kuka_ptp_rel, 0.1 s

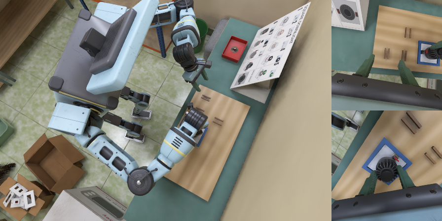R joints 117 32 -81 98 -93 97 118, 528 -135 67, 0 0 -100, 79 61 0, 50. L joints 116 34 -73 119 -114 91 60, 524 84 139, 46 -17 -87, -35 -94 0, 60. Torso joints 331. Base. Camera 530 -347 1025, -16 28 -95, 97 22 -10

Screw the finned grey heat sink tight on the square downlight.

R: PTP_REL {A1 -0.28, A2 0.00, A3 0.35, A4 -0.02, A5 -0.15, A6 0.16, A7 8.79}
R: GRIP(40.0)
